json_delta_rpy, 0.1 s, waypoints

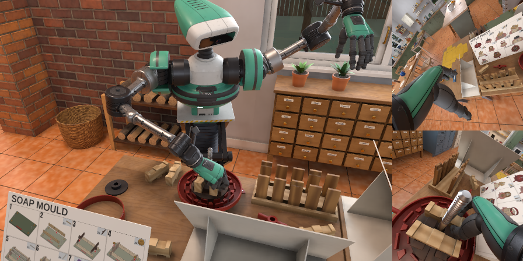R 526 7 899, -21 8 -97, 34 94 0, 24, tips 15 27 124, 24 66 125, 7 66 125, -10 43 56, -22 42 51. L 413 431 1305, 0 0 -100, -100 0 0, 96, tips 15 12 123, 21 -106 124, 4 -106 125, -13 -107 122, -28 -104 102. Base. Camera 1321 -72 1598, -86 2 -51, 3 100 -2

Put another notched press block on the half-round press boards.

{"right": {"position": {"x": -0.4, "y": 0.0, "z": -1.0}, "rotation": {"roll": -0.2, "pitch": 0.5, "yaw": 0.5}, "grip": 0.33, "thumb": {"thumb_x": -0.2, "thumb_y": -4.8, "thumb_z": 0.0}, "index": {"index_x": 0.0, "index_y": 4.8, "index_z": 0.1}, "middle": {"middle_x": 0.0, "middle_y": 4.8, "middle_z": 0.1}, "ring": {"ring_x": 0.4, "ring_y": -1.9, "ring_z": 0.9}, "little": {"little_x": 0.3, "little_y": 0.0, "little_z": -0.1}}, "left": {"position": {"x": -0.1, "y": 0.0, "z": 0.4}, "rotation": {"roll": 0.0, "pitch": 0.1, "yaw": 0.1}}, "base": {"forward": 0.1, "left": 0.1, "turn_left": 0.0}}
